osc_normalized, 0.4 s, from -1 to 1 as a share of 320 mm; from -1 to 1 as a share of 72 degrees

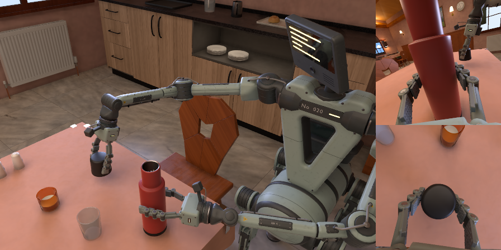R 636 -578 74, 34 -4 -94, -11 -99 1, 71. L 668 -273 119, 42 -91 0, -91 -42 0, 71. Camera 1099 239 803, -65 -55 -53, -65 76 1

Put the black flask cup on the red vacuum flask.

[0.019, 0.180, 0.228, -0.001, 0.000, 0.127, 0.03, 0.000, 0.000, 0.000, 0.000, 0.000, 0.000, 0.00]
